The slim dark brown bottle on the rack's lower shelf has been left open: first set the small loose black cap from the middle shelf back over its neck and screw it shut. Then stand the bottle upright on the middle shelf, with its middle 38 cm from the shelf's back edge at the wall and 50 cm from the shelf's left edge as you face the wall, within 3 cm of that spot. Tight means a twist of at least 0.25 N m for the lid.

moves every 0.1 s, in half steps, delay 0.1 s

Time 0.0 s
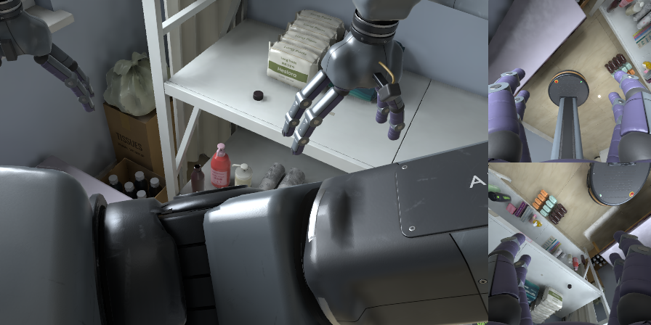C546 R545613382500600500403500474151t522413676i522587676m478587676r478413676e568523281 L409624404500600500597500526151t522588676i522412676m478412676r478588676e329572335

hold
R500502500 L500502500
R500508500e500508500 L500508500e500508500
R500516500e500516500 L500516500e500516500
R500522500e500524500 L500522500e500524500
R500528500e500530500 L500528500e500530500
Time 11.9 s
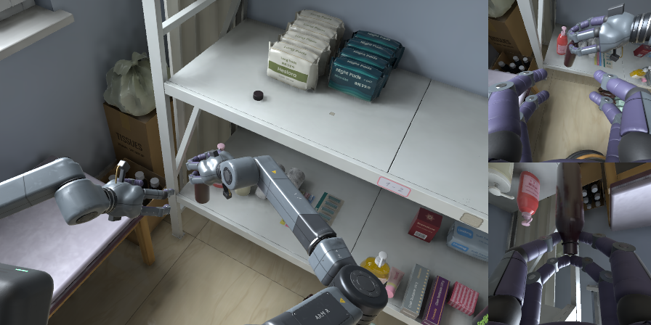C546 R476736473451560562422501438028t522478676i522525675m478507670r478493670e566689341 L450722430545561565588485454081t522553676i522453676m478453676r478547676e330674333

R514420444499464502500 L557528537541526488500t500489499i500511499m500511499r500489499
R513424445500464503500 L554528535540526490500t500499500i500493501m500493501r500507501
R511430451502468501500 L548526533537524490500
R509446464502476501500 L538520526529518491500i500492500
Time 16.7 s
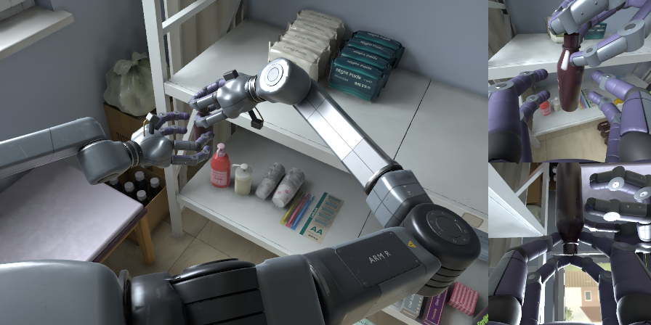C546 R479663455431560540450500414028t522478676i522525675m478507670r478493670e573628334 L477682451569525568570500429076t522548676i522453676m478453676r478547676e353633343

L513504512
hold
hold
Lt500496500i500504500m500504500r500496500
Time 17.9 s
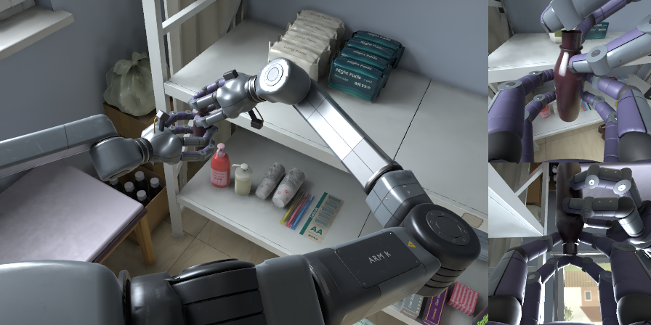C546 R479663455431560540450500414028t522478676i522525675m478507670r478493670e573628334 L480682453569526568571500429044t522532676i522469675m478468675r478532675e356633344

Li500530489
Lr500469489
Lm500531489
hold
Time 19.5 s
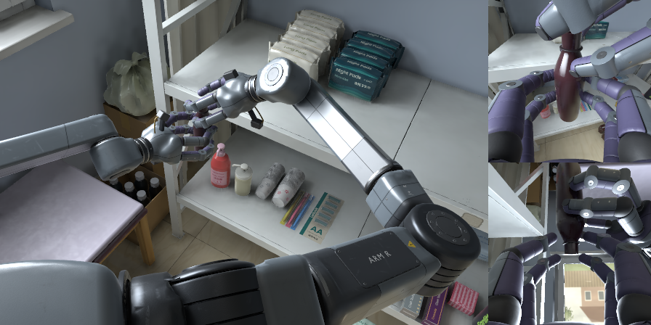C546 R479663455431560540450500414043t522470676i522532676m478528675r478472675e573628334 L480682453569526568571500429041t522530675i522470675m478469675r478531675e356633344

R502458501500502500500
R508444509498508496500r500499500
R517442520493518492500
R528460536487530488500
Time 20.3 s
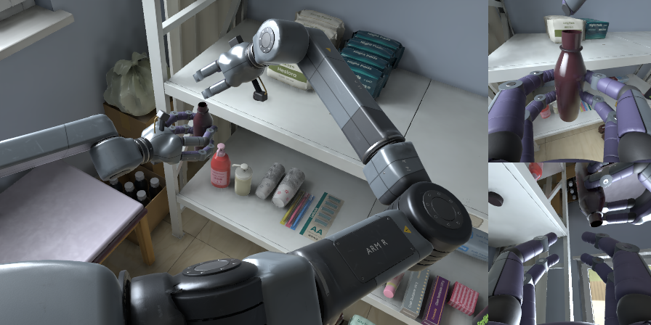C546 R491650470459576550420497440042t522470676i522531676m478530676r478469676e568624346 L480683453569526568571500429041t522530675i522470675m478469675r478531675e356633344

R550514564477548483500 L498498499
R550528567477548488500
R552538568476546489500
R552546568476544492500
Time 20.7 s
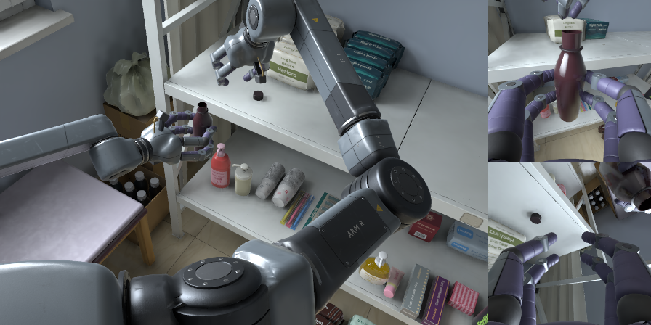C546 R502655482481586546405497468042t522470676i522531676m478530676r478469676e555625360 L480682453569526568571500429041t522530675i522470675m478469675r478531675e356633344

R550548567478542493500
R544546558479538495500
R539540551482532494500
R532534541486526495500
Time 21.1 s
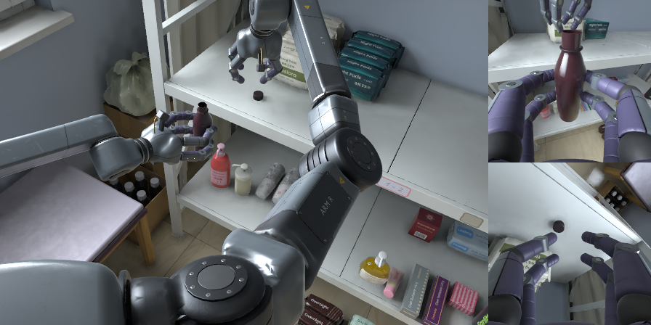C546 R515666497498595532400498500042t522470676i522531676m478530676r478469676e537620373 L480683453568526568571500429041t522530675i522470675m478469675r478531675e356633344

R520524530491520496500
R511516516495512496500
R504506505
hold
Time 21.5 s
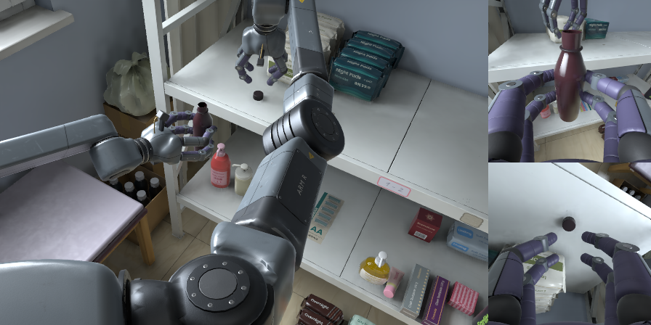C546 R518669501503596527401500511042t522470676i522531676m478530676r478469676e528615378 L480683453569525568571500429041t522530675i522470675m478469675r478531675e356633344

hold
hold
hold
R498500499
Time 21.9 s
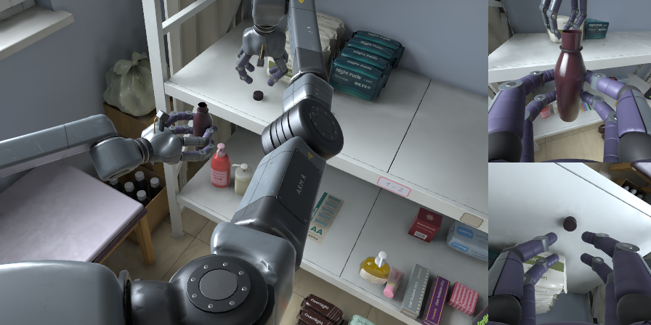C546 R518669501503596527401500510042t522470676i522531676m478530676r478469676e528616378 L480683453569526568571500429041t522530675i522470675m478469675r478531675e356633344

L498496499
hold
hold
R498516499
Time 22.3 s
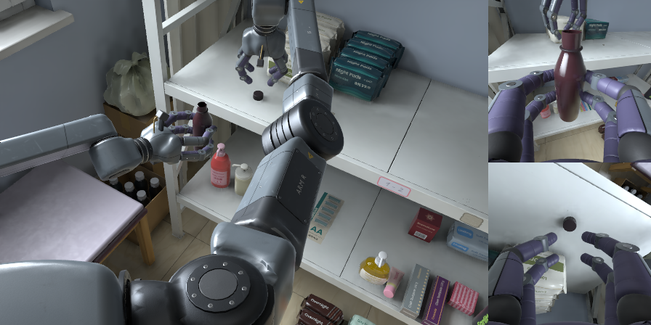C546 R518669501503596528401500510042t522470676i522531676m478530676r478469676e528616378 L480682453569526568571500429041t522530675i522470675m478469675r478531675e355633344

R497532500
R499542502
R499544502
R498536499
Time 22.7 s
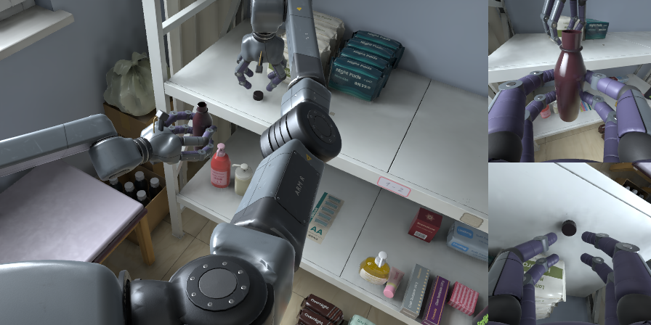C546 R518678502503596527401500510042t522470676i522531676m478530676r478469676e527619378 L480682453569526568571500429041t522530675i522470675m478469675r478531675e355633344

R498524499
R501512498
hold
Rt500504500i500496500m500496500r500504500
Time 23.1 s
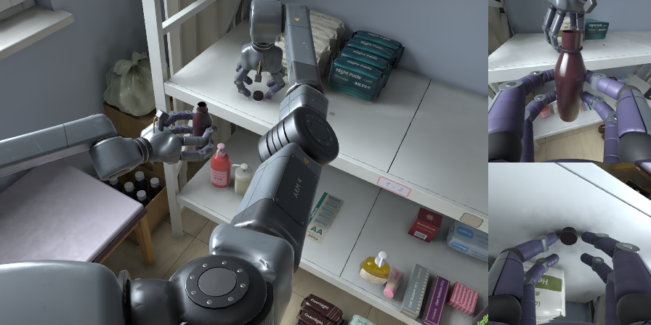C546 R518681501502596528401500510041t522470676i522530676m478530676r478469676e527620378 L480682453569525568571500429041t522530675i522470675m478469675r478531675e355633344

R500502500t500512500i500488500m500488500r500512500
Rt500512500m500488500r500512500
Rt500504499i500495499m500495499r500506499
Rt500511495i500483493m500485493r500515493
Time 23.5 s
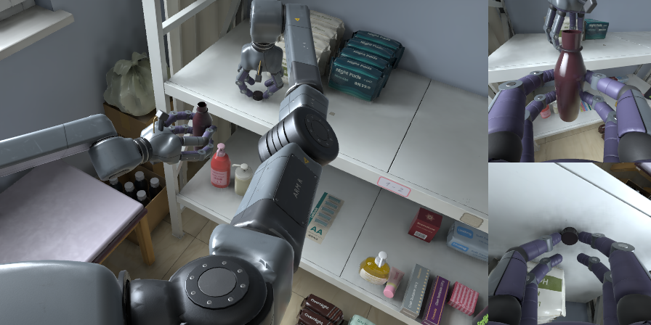C546 R518681501502596527401500510026t522478676i522524676m478519676r478480676e527620378 L480682453569525568571500429041t522530675i522470675m478469675r478531675e355633344

Rt500519491i500472487m500476488r500524488
Rt500521491i500469486m500475488r500524488
Rm500485493r500515493 Lr500468488
Rt500520492i500471488m500487495r500513495
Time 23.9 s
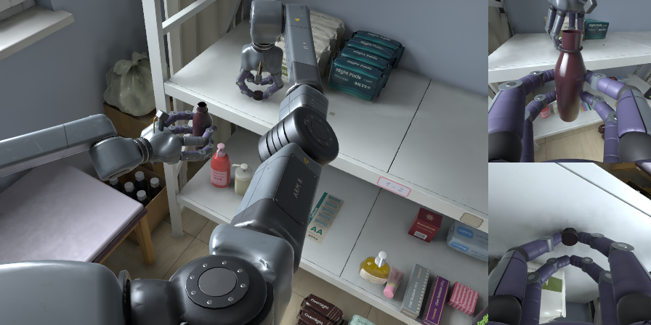C546 R518681501503596527401500510023t522480675i522522675m478507669r478493670e527620378 L480682453569525568571500429041t522530675i522470675m478469675r478531675e355633344

Rt500514495i500480493m500495499r500505499
Rt500510497i500486496m500500501r500500501
R500496500t500512496i500482494m500497499r500503499
R498476499500498500500t500515495i500479492m500493497r500507497 L500500500499500502500
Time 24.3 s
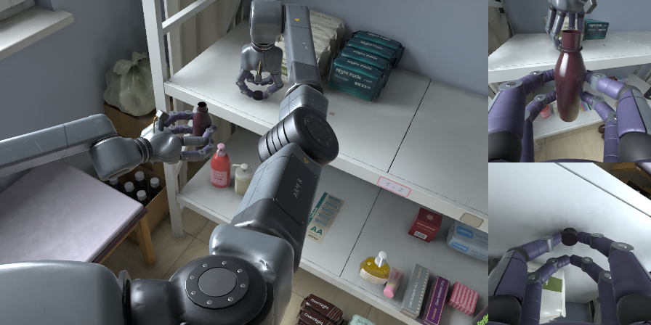C546 R518681501503596527401500510024t522479675i522522675m478508671r478492671e527620378 L480682453569525568571500429041t522530675i522470675m478469675r478530675e355633344

R496454495500492500500t500510497i500486496m500499500r500501500
R486444482500466500500t500509497m500501500r500499500 L500496497
R475446469500440500500i500487496 L500498497498500499500
R469454462500426500500i500485495m500499500r500501500e532516484
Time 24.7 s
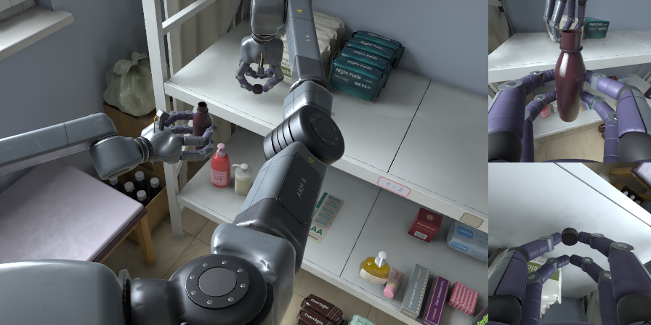C546 R515672499498596528400500492024t522479676i522522676m478509672r478491672e533619375 L480682453568526568571500429041t522530675i522470675m478469675r478530675e355632345

R466458462499418502500t500511496i500483494m500497499r500504499e521510485
R464460461499416502500t500513495i500480493m500494498r500506498
R463458460500418500500t500515494i500478491m500492496r500508496
R467462461500418500500t500516494i500476491m500491496r500509496
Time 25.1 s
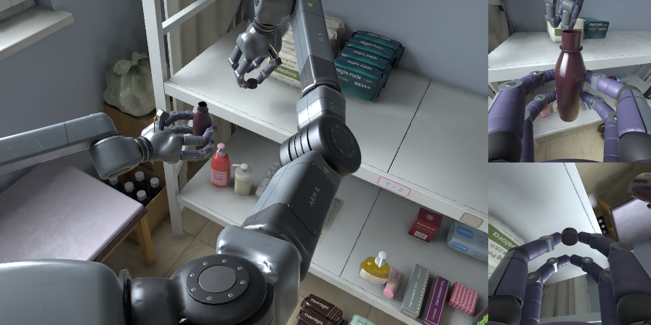C546 R506661489481596520428501431023t522479676i522522676m478508671r478492671e537620373 L480682453569526568571499429041t522530675i522470675m478469675r478530675e356631345

R469464462499418502500t500517493i500475490m500490495r500510495 L500498497
R473470463497418500500
R475474464498418499500i500476490
R477476463500418500500m500491496r500509496
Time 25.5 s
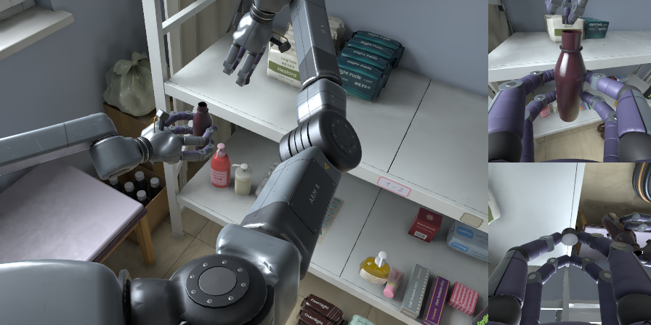C546 R500655481473596505483500401023t522479676i522522676m478507671r478493671e534616375 L480682453569527568571499429041t522530675i522470675m478469675r478530675e356632345

R480480463500418500500
R482482464500418500500
R482482464500418500500
R483484465498418499500
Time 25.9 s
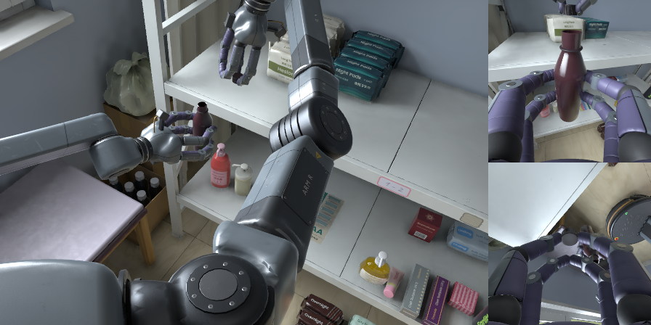C546 R496650472475596488544501410023t522479675i522522675m478507671r478493671e529612378 L480682453568527568571499429041t522530675i522470675m478469675r478530675e356632345

R484486468498418499500
R484490471500422500500
R489494474500424500500e488474506
R492496477500422500500e494466505
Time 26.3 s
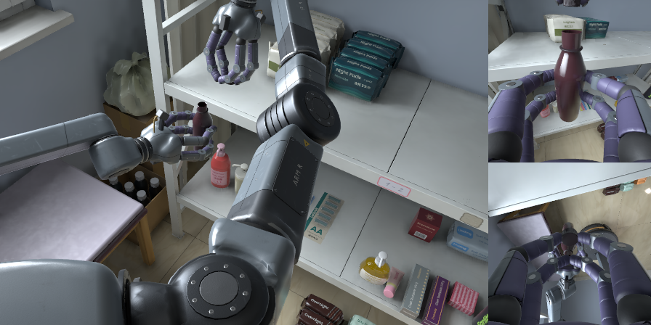C546 R493649466485596477584500445023t522479675i522522675m478507671r478493671e525607380 L480682453569526568571499429041t522530675i522470675m478469675r478530675e356632345

R494496478500422500500e497468500 Le500500500
R492498477500420500500e503474500 Le500502500
R492500477500418500500e509482494
R492500477499418502500e511488498
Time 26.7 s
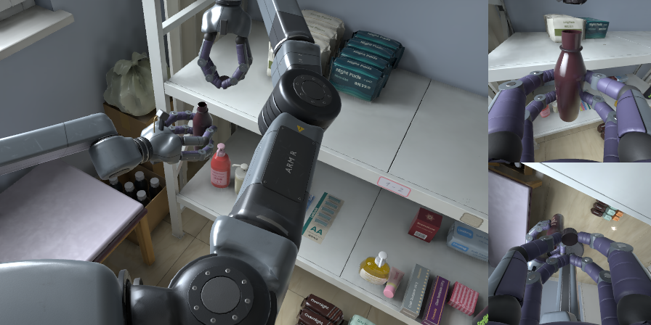C546 R492648460503596473599500511023t522479675i522522675m478507671r478493671e526601379 L480682453569527568571499429041t522530675i522470675m478469675r478530675e355632345

R494500481499420502500e514494495
R494502485500422500500e515488494
R492506487500426500500e519484491
R492502491500428500500
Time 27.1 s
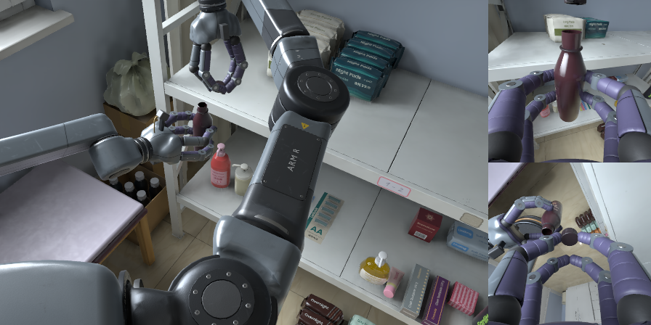C546 R491649457517596478580500560023t522479675i522522675m478507671r478493671e529599378 L480682453569527568571499429041t522530675i522470675m478469675r478530675e355632345

R492504491500428500500
R493506492500426500500
R494506495500428500500
R492506494500430500500
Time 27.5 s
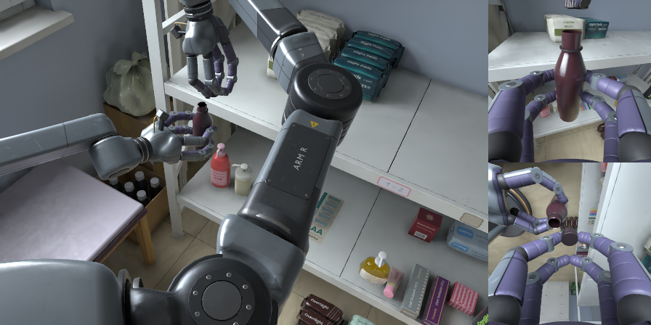C546 R490650456526596491535500594023t522479675i522522675m478507671r478493671e534598376 L480682453569526568571499429041t522530675i522470675m478469675r478530675e356632345

R493506492499432502500
R496504495499444502500
R497502498500460500500
R497500498500478500500
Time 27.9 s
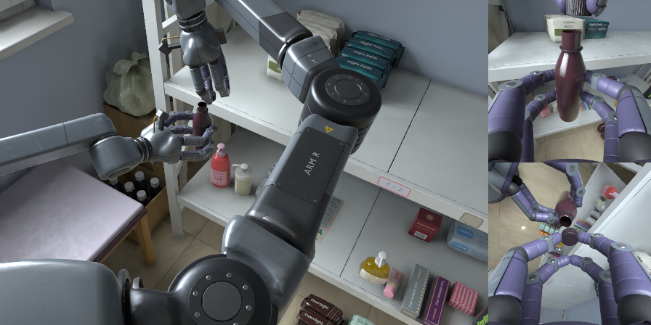C546 R489651455527596503489500599023t522479675i522522675m478507671r478493671e540598373 L480682453569526568571499429041t522530675i522470675m478469675r478530675e356632345

R498500499
Rt500512495i500482493m500496498r500503498
R501500498500500500500t500507497i500489496m500503501r500497501
Rt500507498i500489497
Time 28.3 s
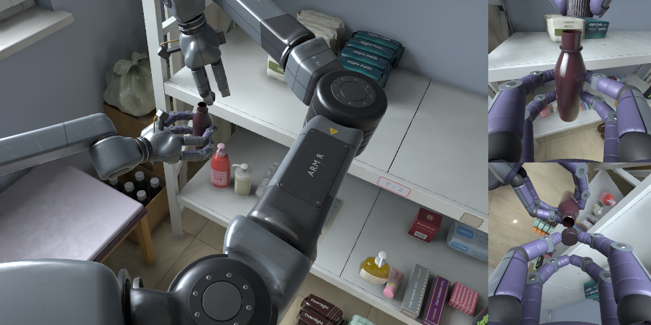C546 R489652455527596505483500599024t522479676i522522676m478507671r478492671e540598373 L480682453569526568571499429041t522530675i522470675m478469675r478530675e356632345

R498500499t500508498
R490504497t500509497i500487496m500499500r500501500
R478512493m500499500
R478518493i500487496r500501500
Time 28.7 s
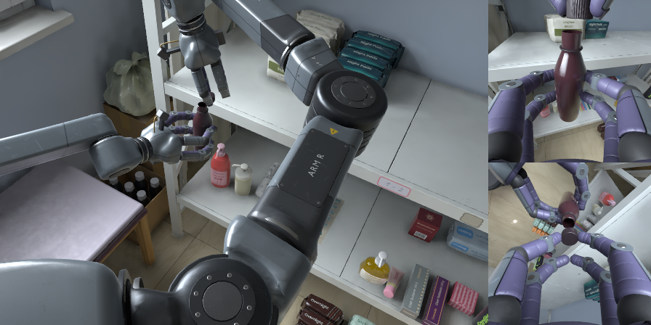C546 R486653455527596505483500599024t522479676i522522676m478509672r478491672e540598373 L480682453569527568571499429041t522530675i522470675m478469675r478530675e356632345

R485520497
R494518498t500508497i500488496m500501500r500499500
R498518499
R501512498500518500500
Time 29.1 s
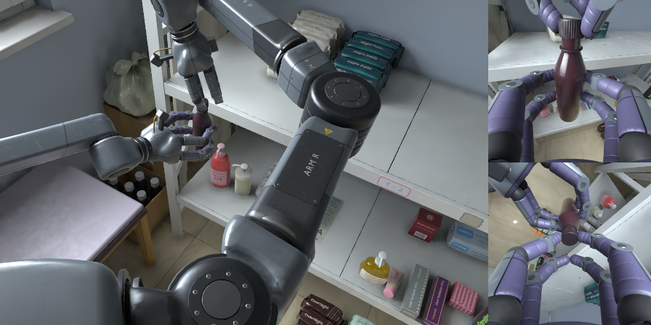C546 R484657454527596505483500599024t522479676i522522676m478510672r478490672e539600374 L480682453569527568571499429041t522530675i522470675m478469675r478530675e356632345

R501504496500540500500
R499502492500558500500t500510496i500486495m500498499r500502499
R498502489500572500500t500513496i500483494m500494498r500506498
R496502489500584500500t500515494i500479492m500492496r500508496
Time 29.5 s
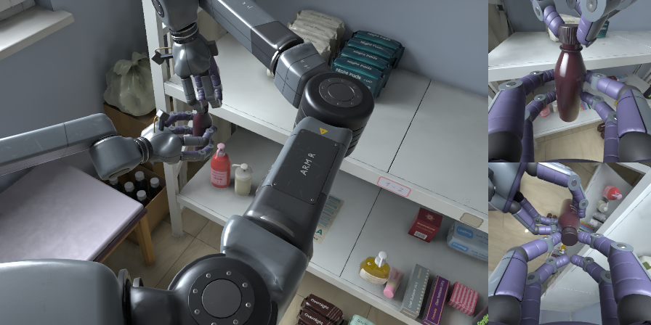C546 R484658452526596494524500597024t522479676i522522675m478508671r478491671e535601376 L480682453569527568571499429041t522530675i522470675m478469675r478530675e356632345

R496502489500592500500t500517494i500476491m500490496r500510496
R493504490498596499500t500518493i500475490m500489495r500511495
R492502491498598499500m500490495r500510495
R489502492500596500500t501517493
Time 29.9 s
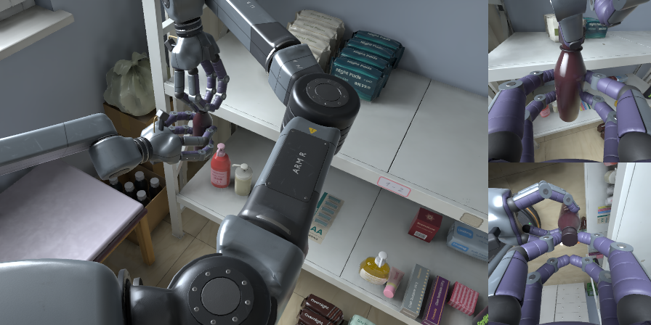C546 R482658450516596478582500558023t522480676i522522675m478507671r478493671e531603377 L480682453569527568571499429041t522530675i522470675m478469675r478530675e356632345

R489502494500596500500t501516494i500477491m500492496r500508496
R490502497499598502500
R488502499499596502500e523512489
R489502502500596500500e530506487
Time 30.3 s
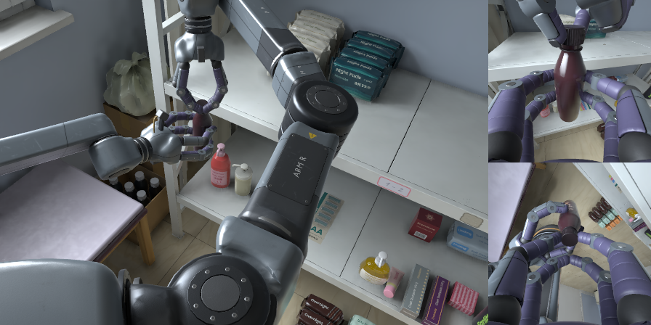C546 R479658449497596473599500489023t522480676i522522675m478507671r478493671e534606376 L480683453569527568571499429041t522530675i522470675m478469675r478530675e356632345

R488502503499598502500e535510483
R489502504499598502500e536518482
R492502507499596502500e541512478
R493502510500596500500e542510474
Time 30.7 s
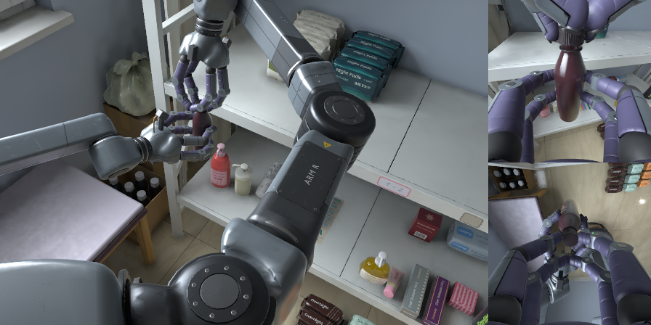C546 R477658451481596480573500431023t522480676i522522675m478507671r478493671e542608372 L480682453569527568571499429041t522530675i522470675m478469675r478530675e356632345

R494502511500596500500e542506474
R496500512500596503500e541504471
R498504509500594503500e540502473 Lt500481494i500529490r500468487
R502500511502590501500e533496475 Le498502499
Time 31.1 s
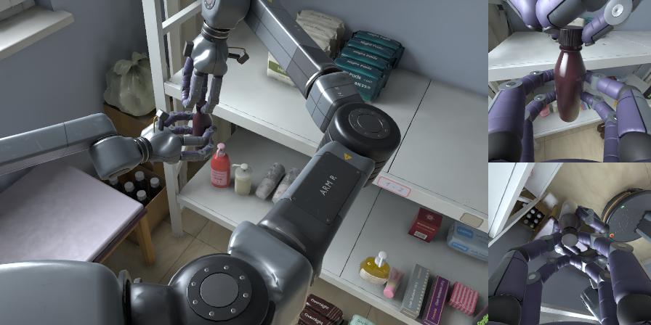C546 R475658454473596500500500400023t523480676i522522675m478507671r478493671e551609366 L480682453569526568571499429041t522530675i522470675m478469675r478530675e356631345

R503504510500588500500e524502481
R503500510502586501500e522490484
R507504508500586500500e515492486
R507502508500586500500
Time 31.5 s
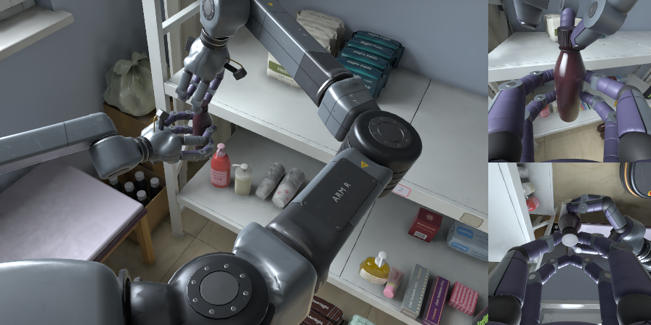C546 R476659456477596515445500417023t523480676i522522675m478507671r478493671e555608363 L480683453569527568570499429041t522530675i522470675m478469675r478530675e356631345

R508502506502588501500
R509506504500586500500
R509502504500582500500
R509502502500578500500
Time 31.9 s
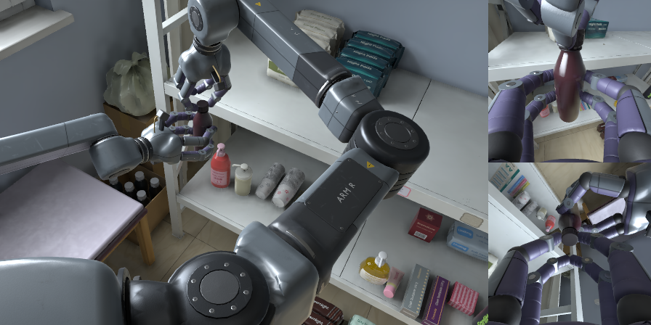C546 R479658458491596526405500468023t522480676i522522675m478507671r478493671e555607363 L480682453569527568570499429041t522530675i522469675m478469675r478530674e356630345

R507502500500568500500
R506500499500554500500
R503500500500530500500
R503500500i500479492 Li500532488m500533488
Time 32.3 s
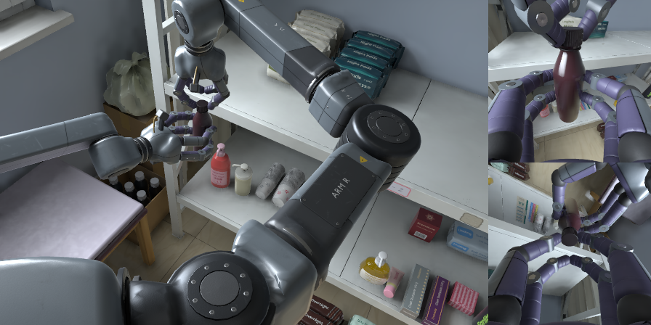C546 R481658458503596527401499513022t522479676i522521675m478507671r478493671e552606365 L480682453569527567570499429041t522529675i522468676m478468675r478529674e356630345

hold
hold
R502500501501516498500i500480493m500493497r500507497
R503500500501530498500
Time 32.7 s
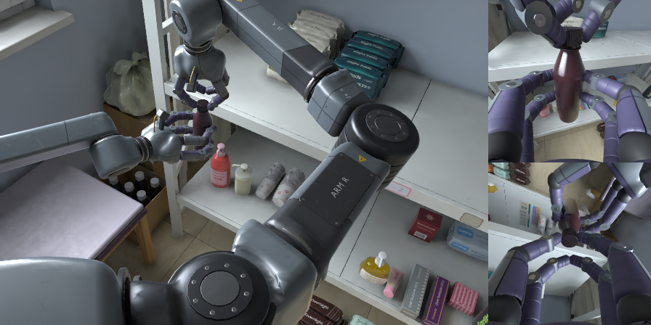C546 R481658458505596527402500518022t522480676i522521675m478507671r478493671e552606365 L480682453569527567570499429041t522529675i522468676m478468675r478529674e356630345

R503500500500534500500t500515494
R504500501500532500500
R504500501500522500500
Ri500483494m500494497r500506497 Lr500470489
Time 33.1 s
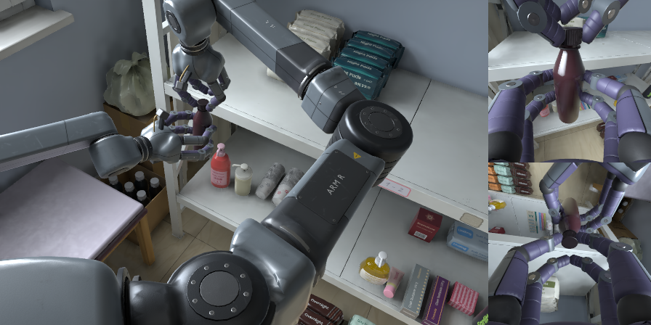C546 R482658458510596525408500538020t521480676i522519675m478507671r478492671e550606367 L480682453569527567570498429042t522529675i522468676m478468675r478529674e356629346

hold
hold
Rt500507498i500492498m500497499r500503499
Rt500499500i500499500m500499500r500501500
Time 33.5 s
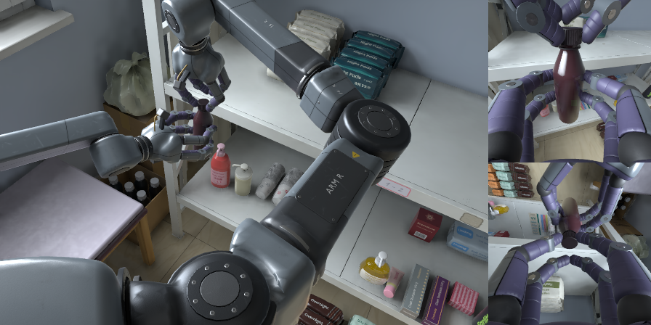C546 R482658458510596525408500539020t521480676i522519675m478508671r478492671e550606367 L480682453569528567570498429042t522529675i522468676m478468675r478529674e356629346

Rt500499500i500501500m500501500r500499500
Rt500498500i500503500m500503500r500497500
Rt500497500i500504500m500504500r500496500
Rt500493500i500508501m500512502r500488502
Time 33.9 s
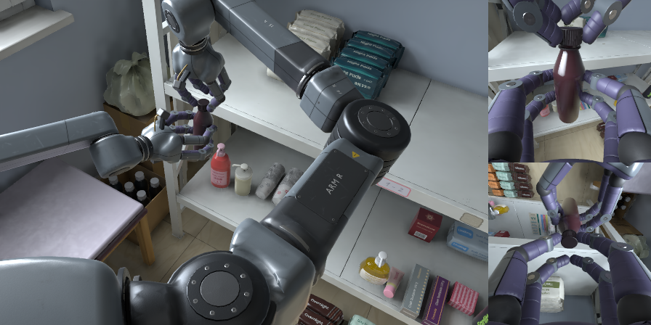C546 R482658458510596525408500539026t521477676i522523675m478510671r478490671e550606367 L480682453569527567570499429041t522529675i522469676m478468675r478529674e356630345

Rt501493499i500508500m500514503r500486503
Rt501497499m500513503r500487503
Ri500501500m500509502r500492502
Rm500505502r500495502
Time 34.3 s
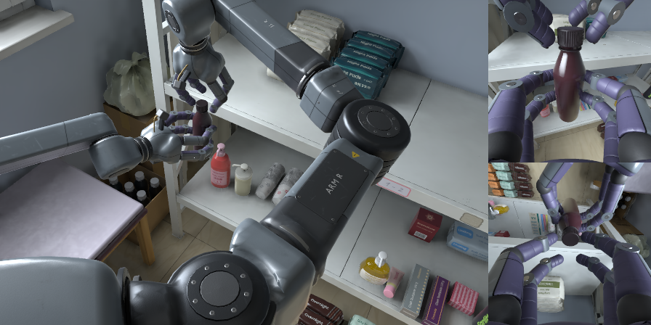C546 R482659458511596525408500539040t522471675i522530675m478525675r478475675e550606367 L480682453569527568571499429041t522529675i522469675m478468675r478529674e356631345

R498496499500496500500t500500501i500498501m500503501
R497490500500486500500
R497486500500480500500r500499500
R499484502500478500500
